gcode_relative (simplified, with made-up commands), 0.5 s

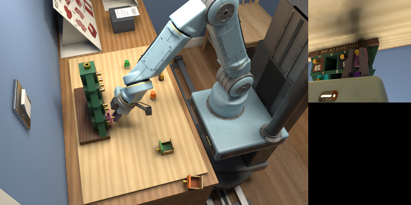R 544 48 867, 46 -3 -89, 5 100 0, 11. Camera 552 618 1678, -16 -59 -79, -97 25 0

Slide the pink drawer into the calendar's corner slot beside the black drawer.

G91 G1 X12.3 Y0.9 Z-0.3 A0.0 B0.0 C0.0 S0.0
